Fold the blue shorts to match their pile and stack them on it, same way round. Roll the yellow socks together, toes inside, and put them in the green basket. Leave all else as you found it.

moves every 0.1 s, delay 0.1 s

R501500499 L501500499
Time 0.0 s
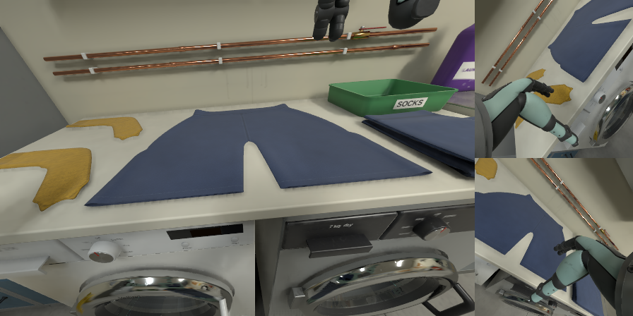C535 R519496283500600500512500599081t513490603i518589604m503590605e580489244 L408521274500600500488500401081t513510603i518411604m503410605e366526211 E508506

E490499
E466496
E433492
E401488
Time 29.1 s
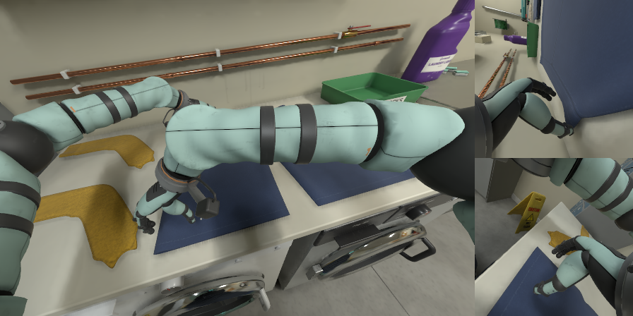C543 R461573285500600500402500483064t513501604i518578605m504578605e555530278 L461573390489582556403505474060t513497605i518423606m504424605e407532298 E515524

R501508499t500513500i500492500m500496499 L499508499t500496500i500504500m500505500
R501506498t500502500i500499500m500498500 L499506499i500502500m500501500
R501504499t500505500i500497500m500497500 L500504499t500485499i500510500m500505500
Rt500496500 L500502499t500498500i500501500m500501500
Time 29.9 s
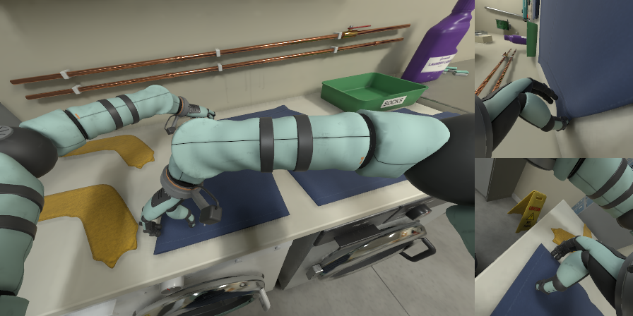C542 R462576285500600500402500483056t513505605i518573606m504574605e555531278 L460577390490582557404506474044t513487604i518432605m504431605e406534298 E515524

hold
R500500498 L501499499
hold
R501500498
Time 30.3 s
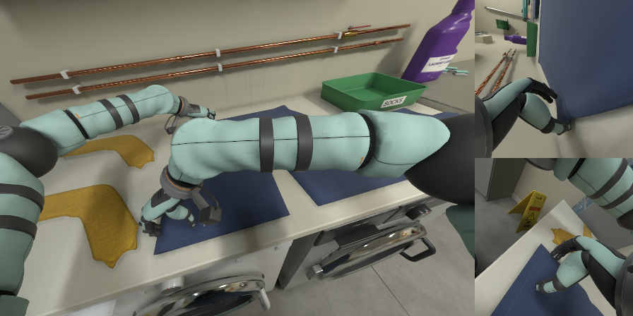C542 R461576285500600500402500482056t513505605i518573606m504574605e555531278 L460577390490582557404506474049t513491604i518430606m504430605e406534298 E515524

hold
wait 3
R501501499 L501501498
R501502499
hold
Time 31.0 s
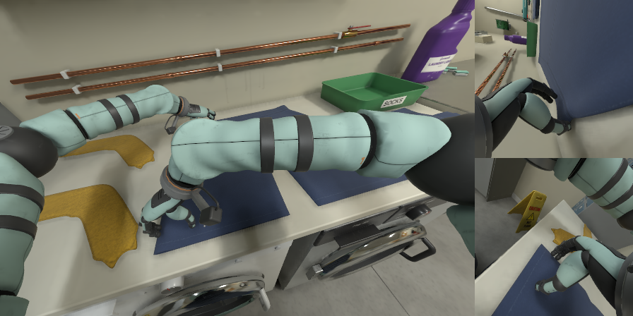C542 R462576285500600500402500483056t513505605i518573606m504574605e555532278 L460577390490582557404506474049t513491604i518430606m504430605e406534298 E515524

L501500499
R500501499
L500501499
R500501498
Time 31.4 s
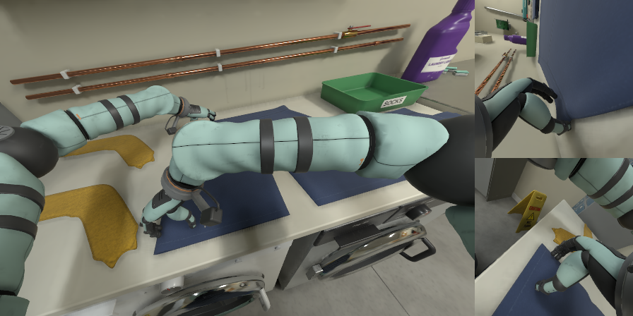C542 R462577285500600500402500483056t513505605i518573606m504574605e555532278 L460577390490582557404506474049t513491604i518430606m504430605e406535298 E515524

hold
hold
R501500499
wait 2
R501501499 L501500499
R500502499 L501501499
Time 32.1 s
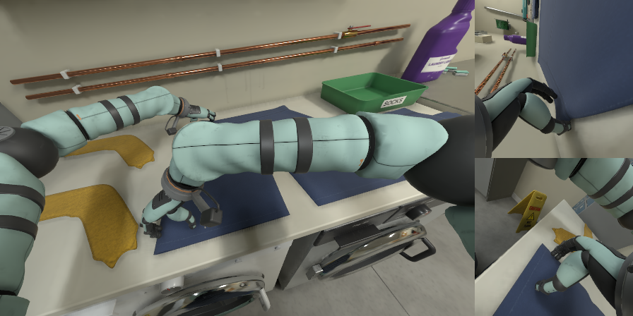C542 R462577285500600500402500483056t513505605i518573606m504574605e555532278 L460577390490582557404506474049t513491604i518430606m504430605e406535298 E515524

hold
hold
R501501499 L500500498
L500501498
R501501499
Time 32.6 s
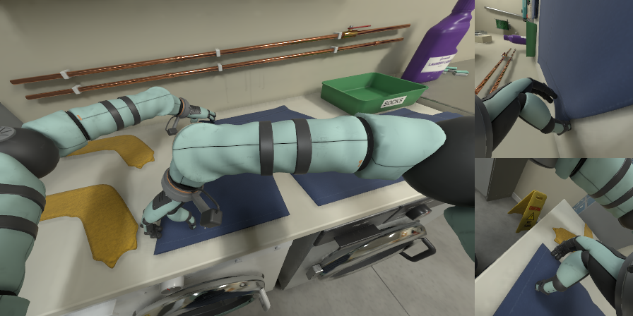C542 R462578285500600500402500483056t513505605i518573606m504574605e555532278 L460578390490582557404506474049t513491604i518430606m504430605e406535298 E515524

R501502499 L501500499500501499500
L501500499
L501501499
hold
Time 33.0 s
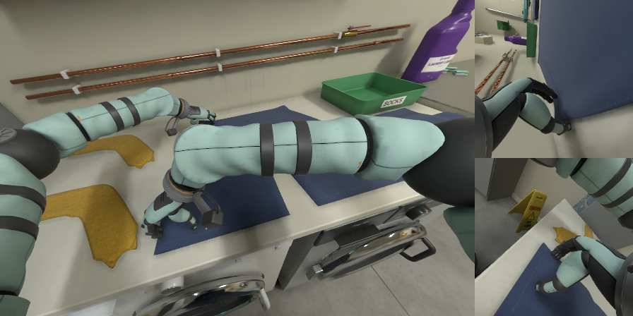C543 R462578285500600500402500483056t513505605i518573606m504574605e556533278 L460578390491582557403507475049t513492604i518430606m504430605e406536298 E515524

R500501499
R500502499 L500500498
L500501498
L501501499
